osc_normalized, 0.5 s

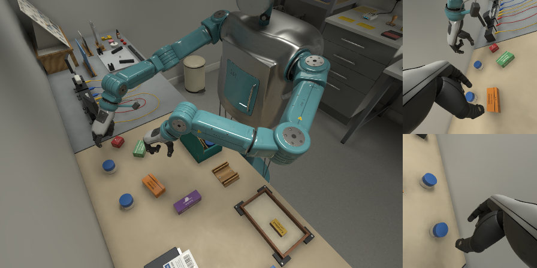R 712 -107 187, 15 -21 -97, 83 56 0, 30, tips 15 15 125, 15 78 125, 6 43 74. L 573 104 231, -2 2 -100, -71 70 3, 30, tips 15 -15 124, 15 -78 125, 6 -43 74. Base. Camera 710 560 835, -37 -55 -74, -83 56 0

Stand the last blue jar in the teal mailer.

[0.000, 0.000, 0.000, 0.000, 0.000, 0.000, 0.38, 0.000, 0.000, 0.000, 0.000, 0.000, 0.000, 0.000, 0.000, 0.000, 0.636, -0.092, -0.238, 0.191, -0.181, 0.198, 0.37, 0.000, 0.000, 0.000, 0.000, 0.000, 0.000, 0.000, 0.000, 0.000, 0.000, 0.000, 0.000]
